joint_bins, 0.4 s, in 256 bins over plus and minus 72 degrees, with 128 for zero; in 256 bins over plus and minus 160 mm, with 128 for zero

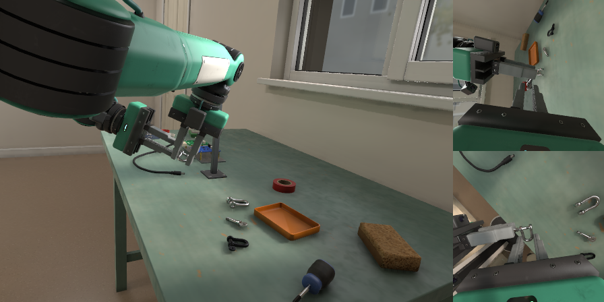R joints 68 31 -69 71 -92 94 -9, 669 -197 117, -23 23 -95, 67 -67 -32, 23. L joints 74 14 -105 89 -6 -33 5, 668 -152 125, 66 -66 -36, -29 21 -93, 16. Torso joints 678. Camera 356 -724 301, 61 75 -26, 78 -62 8

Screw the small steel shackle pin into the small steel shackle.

128 128 128 128 128 128 128 0 102 129 162 128 143 129 170 37 128
